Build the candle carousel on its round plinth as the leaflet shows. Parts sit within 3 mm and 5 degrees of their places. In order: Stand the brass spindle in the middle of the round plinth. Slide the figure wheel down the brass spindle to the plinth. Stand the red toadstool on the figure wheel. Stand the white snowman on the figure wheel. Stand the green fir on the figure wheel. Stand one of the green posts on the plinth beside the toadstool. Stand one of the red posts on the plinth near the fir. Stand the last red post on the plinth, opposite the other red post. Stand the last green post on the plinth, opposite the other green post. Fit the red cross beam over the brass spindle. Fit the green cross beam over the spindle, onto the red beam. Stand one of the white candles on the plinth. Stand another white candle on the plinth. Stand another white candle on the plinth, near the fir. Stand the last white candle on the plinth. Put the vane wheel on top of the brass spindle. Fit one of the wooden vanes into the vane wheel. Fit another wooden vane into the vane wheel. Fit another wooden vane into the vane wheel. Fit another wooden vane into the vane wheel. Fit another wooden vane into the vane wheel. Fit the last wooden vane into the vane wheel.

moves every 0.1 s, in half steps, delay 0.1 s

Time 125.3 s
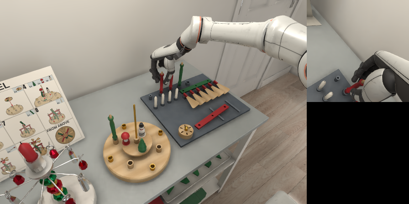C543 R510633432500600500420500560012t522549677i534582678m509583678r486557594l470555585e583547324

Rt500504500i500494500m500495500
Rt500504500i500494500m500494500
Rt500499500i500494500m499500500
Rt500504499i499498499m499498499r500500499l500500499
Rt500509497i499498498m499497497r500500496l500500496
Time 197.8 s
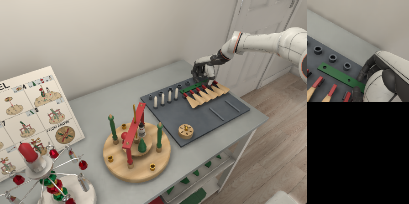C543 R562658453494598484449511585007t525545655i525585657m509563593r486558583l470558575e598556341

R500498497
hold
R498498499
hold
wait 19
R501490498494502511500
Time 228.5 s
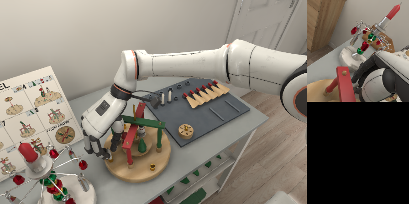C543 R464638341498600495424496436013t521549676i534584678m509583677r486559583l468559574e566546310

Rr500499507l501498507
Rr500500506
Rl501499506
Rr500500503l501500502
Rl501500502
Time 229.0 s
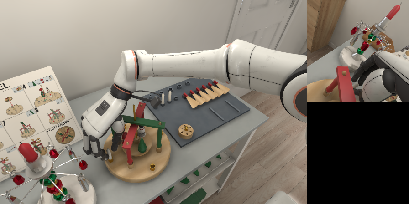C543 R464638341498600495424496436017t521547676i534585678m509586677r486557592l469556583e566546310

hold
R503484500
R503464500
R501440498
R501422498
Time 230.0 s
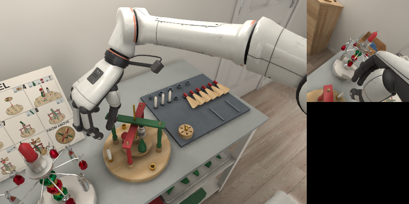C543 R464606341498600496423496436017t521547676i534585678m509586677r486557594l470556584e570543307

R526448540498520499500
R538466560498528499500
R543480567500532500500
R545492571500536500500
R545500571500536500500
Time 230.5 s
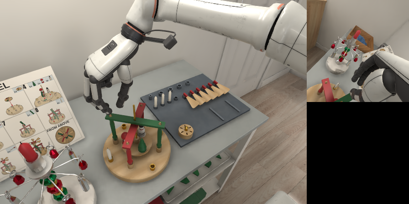C543 R473598357497600495409495459017t521547676i534585678m509586677r486557594l470556584e577541307

R546506572500536500500
R546510572500536500500
R545514571501536498500
R545520571501536498500
R545522571502534501500
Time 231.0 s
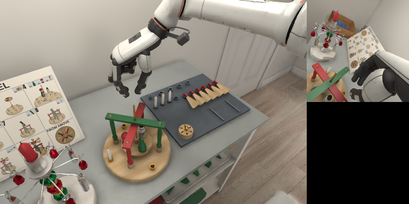C543 R485602377496600494400496493017t521547676i534585678m509586677r486557594l470556584e584539307

R545526571503534500500
R545532571501536498500
R544538573501536498500
R543548570503534500500
R543556570503534500500
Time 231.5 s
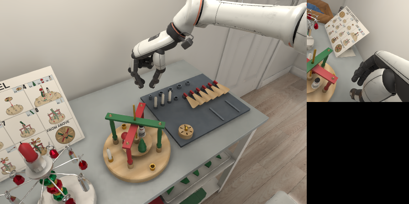C543 R496611397494600495403496526017t521547676i534585678m509586677r486557594l470556584e587539309

R540566562503532500500
R533574548502526501500
R521570531503516500500
R511558515503508500500
R505536504503504500500
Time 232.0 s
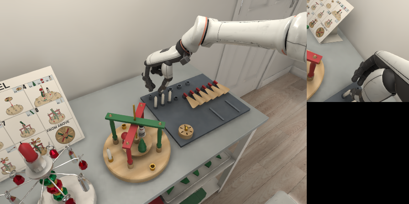C543 R504630409493600496411496545017t521547676i534585678m509586677r486557594l470556584e587540313

hold
R501500498
hold
hold
hold
R501514498t500496500i500504500m500503500
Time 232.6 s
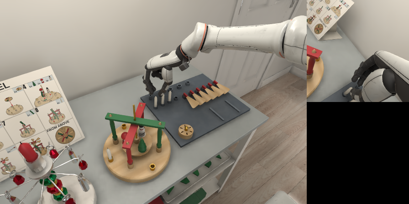C543 R504632409493600497411495545017t521547676i534585678m509586677r486557594l470556584e587540313

R501530498
R500538500
R502534501
R501528498500500500500
R503520497
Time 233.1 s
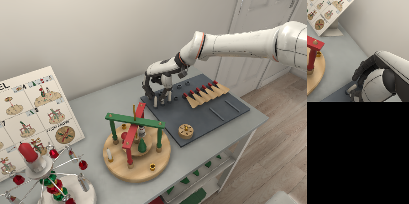C543 R504641410494600497411496545024t521544676i534589678m509589677r486557594l470556584e585542316

R503510497
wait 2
Rt500503500i500498500m500498500
Rt500505500i500496500m500496500
Rt500505500i500496500
Rt500504500i500496500m500496500
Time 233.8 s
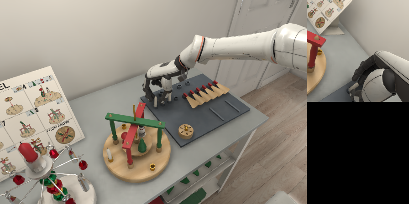C543 R504642409494600497411496545018t521547676i534587678m509587678r486557594l470556584e585542316

Rt500504500i500496500m500496500
Rt500504500i500496500m500496500
Rt500504500i500495500m500496500
Rt500504500i500495500m500496500
Rt500504500i500495500m500496500
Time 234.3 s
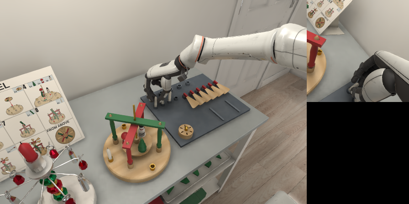C543 R504642409494600497411496545006t522553677i534580678m509581678r486557594l470556584e585542316

Rt500504500i500495500m500495500
Rt499500500i500499500m499500500
Rt500504498i499499499m500499499r500500499
Rt501507497i499498498m500498498r500500496l500500496
Rl501500496
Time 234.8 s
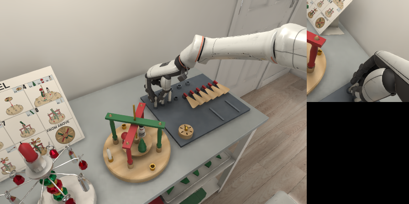C543 R504642409494600497411496545002t521555676i534578678m509579678r486557593l470556584e585542316

Ri499497499r500500496
Rr500500496l501501496
Rt500505499r500500496
Ri499496499r500501496l500501497
Rr500501496l500501497
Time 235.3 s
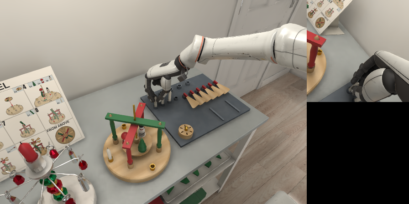C543 R504642409494600497411496545001t522555676i534578678m509578677r486557587l470557578e585542316

R501496498
R501482498r499501497l500501497
R501464498
R495446493500494500500r499502498l500501498
R487438484500486500500
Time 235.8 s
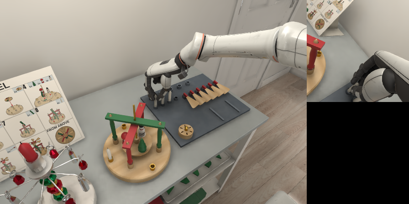C543 R504637409494600497411496545001t521555676i534577678m509578677r486558582l469558574e586541314

R475442474500476500500
R467456465500466500500r500502499
R461470460500462500500
R461478460497462500500
R462484458497462500500
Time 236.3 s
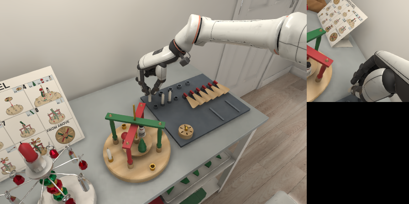C543 R495625401495600497402496519001t521555676i534577678m509578677r486561581l469559573e583542315

R462490458499462502500
R462492458499462502500
R461496460497462500500
R461500460497462500500
R461504460499462502500
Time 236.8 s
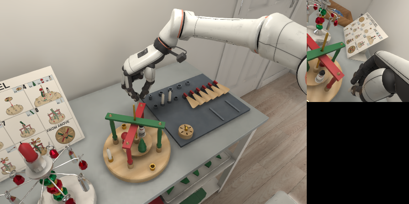C543 R484623390497600495402496482001t521555676i534577678m509578677r486561581l469559573e576547321

R461508460499464502500
R461512460497462500500
R464518462498464499500
R464526462499466502500
R475532471499474502500
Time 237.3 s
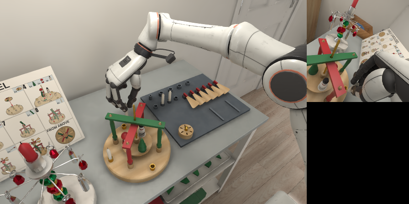C543 R474626380499600494413496452001t521555676i534577678m509578677r486561581l469559573e567554325

R484534482499482502500
R495520491
hold
hold
hold
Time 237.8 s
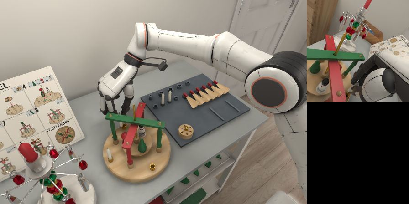C543 R470632375499600493420495440001t521555676i534577678m509578677r486561581l469559573e562558327

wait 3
R504498501
hold
R503498500
hold
hold
R504498501
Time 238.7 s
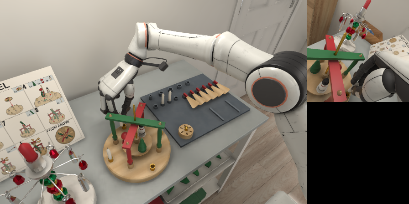C543 R470632375499600493420495440001t521555676i534577678m509578677r486561581l469559573e563558327

R507500504
R508502506498500499500
R508502506
R508502506
R509500505
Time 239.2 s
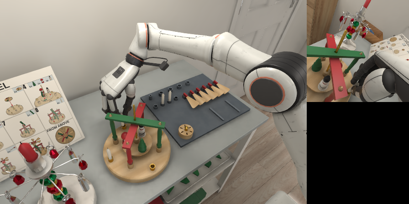C543 R471633377500600493420495440001t521555676i534577678m509578677r486561581l469559573e563559328

R506502502
R503504500
R503506500
R503506500
R503504500
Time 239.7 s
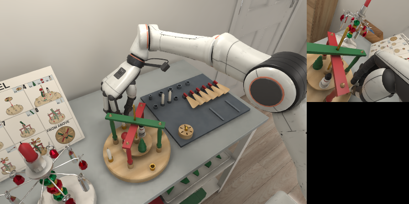C543 R472635377500600493420495440001t521555676i534577678m509578677r486561581l469559573e563559329

R503504500
R503504500
hold
hold
R503506500
R503510500
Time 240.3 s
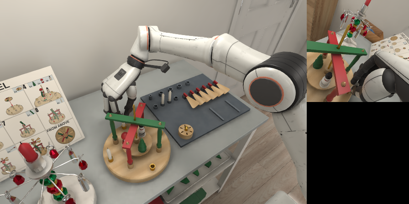C543 R472636377500600493420495440001t521555676i534577678m509578677r486561581l469559573e562559329

R503512500
R501512498
hold
hold
hold
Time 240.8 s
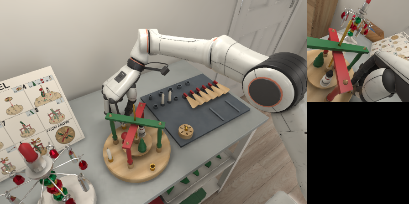C543 R472638377500600493420495440001t521555676i534577678m509578677r486561581l469559573e562560329

Rt501503499i500499499m500499499
Rt500501500i500499500m500499500
R504500498t500499500i500501500m500501500
Rt500498500i500502500m500502500
Rt500497500i500503500m500503500
Rt500497500i500503500m500504500
Rt500493500i500508500m500508500r500499502l500499502
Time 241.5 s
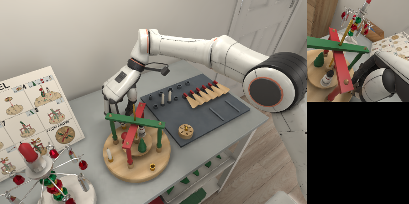C543 R472639377500600493420495440006t521553676i534580678m509581677r486561581l469559573e562560329

Rr500500505l501496505
Ri500505500m500504501r500499506l501497508
Rm500500501r500499504l501499504
Rr500499503l500500503
Rr500497505l500500502
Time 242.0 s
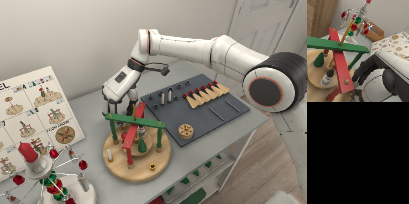C543 R472639377500600493420495440019t521547676i534587678m509587678r486559587l470556579e562560329

Rr500497505l501499504
Rr500498505
Rr500500503l501500503
R503486500t500497500i500502500m500502500
R503466500
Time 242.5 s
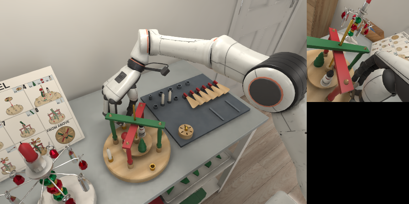C543 R472638377500600493420495440019t521546676i534587678m509587678r486557593l470555584e562559329

R504446501500502500500m500502500
R509434505500506500500
R517438511500516500500
R525452520500526500500
R529468524500532500500
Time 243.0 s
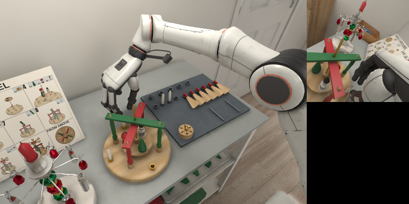C543 R474624379499600493415495447024t521543676i534589678m509589678r486557594l470555585e567555326

R532478527500536500500
R535484527500536500500
R535486527502536501500
R535488527503538500500
R534492525503536500500
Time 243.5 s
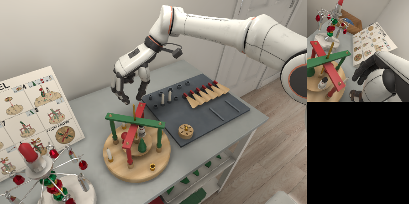C543 R483619387496600493402495479024t521543676i534589678m509589678r486557594l470555585e577546319

R534494528503536500500
R532496527500536500500
R532498527500536500500
R532500527503536500500
R532500524503536500500
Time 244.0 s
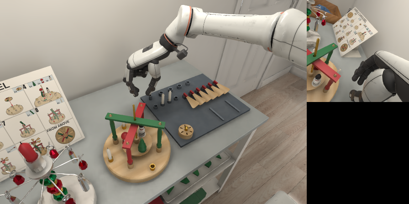C543 R491619395495600494401495515024t521543676i534589678m509589678r486557594l470555585e584541312

R534500525503536500500
R532502527501536498500
R532506527501536498500
R532508527503536500500
R534510525504536498500
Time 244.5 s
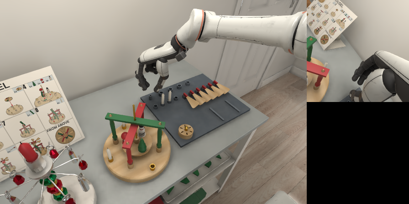C543 R500620403493600496412496548024t521543676i534589678m509589678r486557594l470555585e589538307

R534510525501536498500
R531514526501536498500
R531520526501536498500
R531526526503536497500
R526532522503530497500
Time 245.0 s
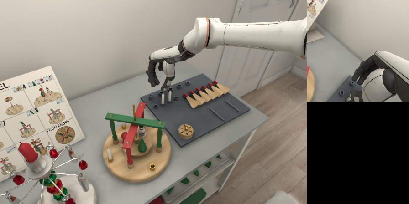C543 R508625411492600499434496575024t521543676i534589678m509589678r486557594l470555585e590537304

R517536514501520498500
R511530506501510498500
hold
hold
R501498498
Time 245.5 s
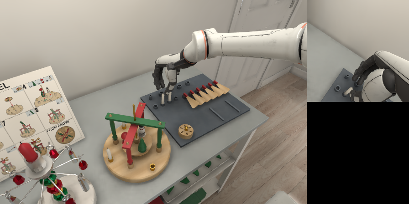C543 R511631414493600500445496583024t521543676i534589678m509589678r486557594l470555585e590537305

hold
R501508498
R503520500
R503532500
R503534500
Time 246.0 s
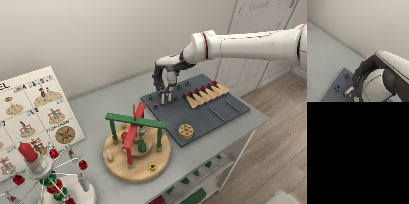C543 R512635414493600501445496583024t521543676i534589678m509589678r486557594l470555585e589537306

R501532498
R501526498
R501516498
hold
hold
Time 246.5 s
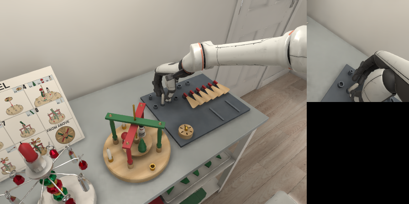C543 R512642414493600501445496583024t521543676i534589678m509589678r486557594l470555585e588538308

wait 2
Rt500503500i500498500m500497500
Rt500505500i500496500m500495500
Ri500496500m500495500
Rt500504500i500495500m500494500
Rt500504500i500495500m500495500
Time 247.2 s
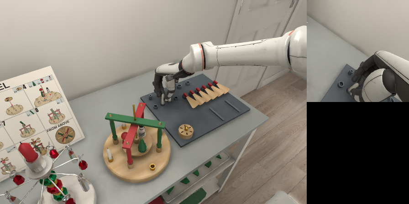C543 R512642414493600501445496583014t521548676i534584678m509583678r486557594l470555585e588538308

Ri500495500m500494500
Rt500504500i500495500m500494500
Rt500504500i500495500m500494500
Rt500504500i500495500m500495500
Rt500500499i500499500m500499499
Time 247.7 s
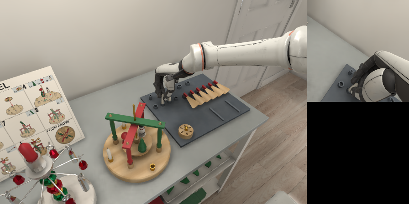C543 R512642414493600501445496583002t521553677i534578678m509575679r486557594l470555585e588538308

Rt500504499i499498499m500498499r500500499l500500499
Rt501507498i499497499m499497498r500500496l501500496
hold
Rt501507498r500500496l501501496
Rt500505498i499496498r500500496l501501496
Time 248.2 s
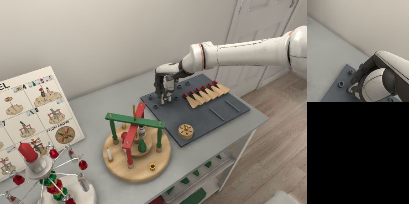C543 R512642414493600501445496583000t522554676i534578679m508574677r486557590l470556581e588538308

Rt500504499r500500496
Rr500501496l500501497
R503496500m501499500
R503482500r499502498
R503466497
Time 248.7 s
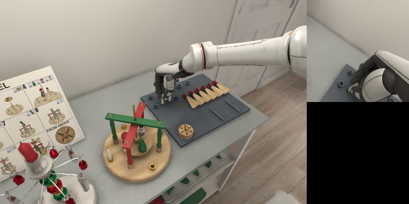C543 R512641414493600501445496583000t521554676i534577678m509573678r486558585l470557577e588538307

R502452488500504500500
R502446476500510500500
R507448448500518500500t501505499r500501499l500501499
R513456422500526500500t501506498i499496499r500501498
R514468408498530499500t501507498i499495499m499498499l500501498
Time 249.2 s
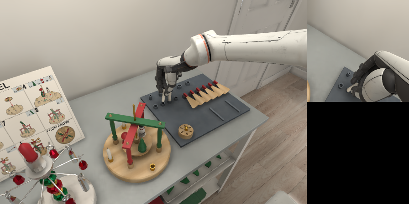C543 R513628403492600502457495590000t522554676i534577678m509574678r486559584l469558576e594534294

R517476402500532497500r500501497
R521482400500532497500l501501498
R520484397498532499500i498495498r500501498
R521488400497532497500
R520492397497532497500
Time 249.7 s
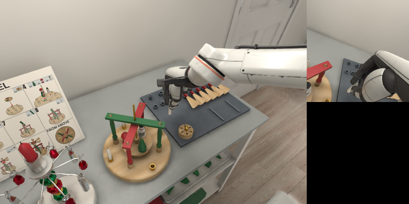C543 R517623379493600505483494598000t521555676i534577678m508573678r486560581l469559573e605532280

R518494398497532497500
R518496398497534497500
R515498401495534496500
R511500402494536498500
R506504411494536498500
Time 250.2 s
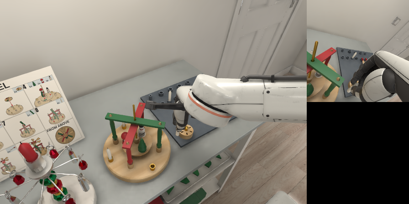C543 R522621349494600507519494598000t521555676i534577678m508573678r486560581l469559573e618534275

R501506418495534496500
R495506425495534496500
R488506436494536498500
R483510449494536498500
R475514458494534498500
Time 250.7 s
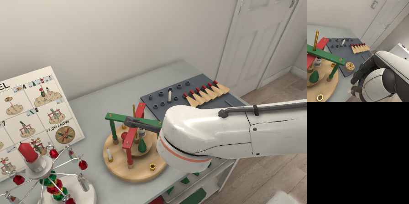C543 R520622330497600508551495586000t521555676i534577678m508573678r486560581l469559573e608532280

R464516475496534499500
R454518493497536497500
R442524514497534497500
R435530532497530500500t500506498i499494498m501499500
R447534536499522502500
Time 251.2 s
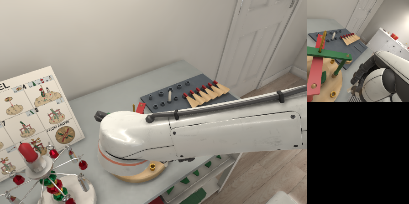C543 R506628330500600507576495565000t521555676i534577678m509573678r486560581l469559573e581535284

R467530527499512502500
R486518514i499496498m499497498
hold
hold
hold
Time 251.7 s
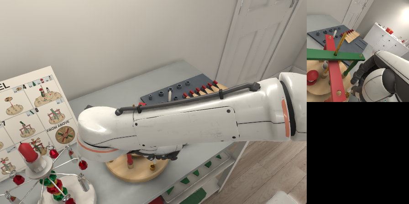C543 R501632334501600507579495561000t521555676i534577678m508573677r486560581l469559573e574538286

R502498501500500500500
R500500497
R497502495t501504499i499497499m500499500
R496502492r499500501l500499501
R495502493498500499500r500500502l500499502
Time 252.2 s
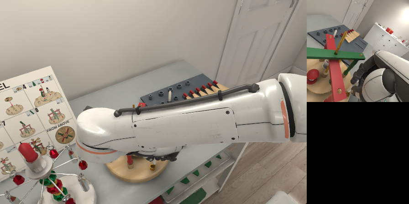C543 R500633333501600507579495561000t521555676i534578678m508573677r486560581l469559573e573538286

R495502493
R497504495
R500504497
R501506498r500499501l501499501
R503506500
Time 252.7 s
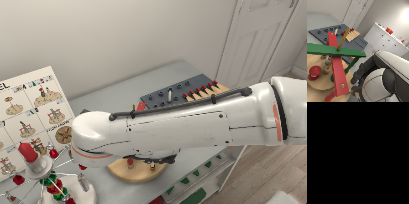C543 R499634332501600506579495561000t521555676i534578678m508572677r486560583l469558575e572539286

R503504500
R503504500
R503506500
R502506501
hold
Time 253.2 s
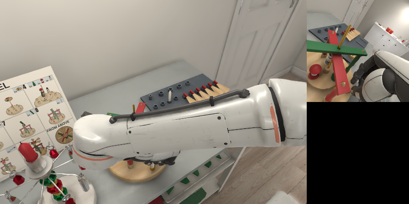C543 R499636332501600506579495561000t521555676i534578678m508572677r486559584l470557576e571539286

R503498500i499496499
Rt500505499r499501499l500501499
hold
hold
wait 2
R503504500t500504499
